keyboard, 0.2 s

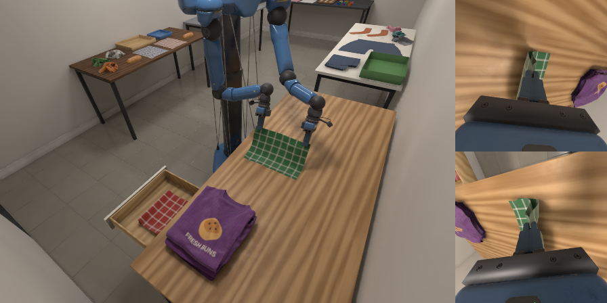R 162 853 1110, -16 91 -39, 50 41 76, 2. L 396 853 955, -19 91 -36, -50 -41 -76, 2. Base. Camera 1798, -3 68 73, 100 4 0

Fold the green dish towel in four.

R> d10 f20 w16 e1 j1 x2 L> d11 f19 w16 j1 x2
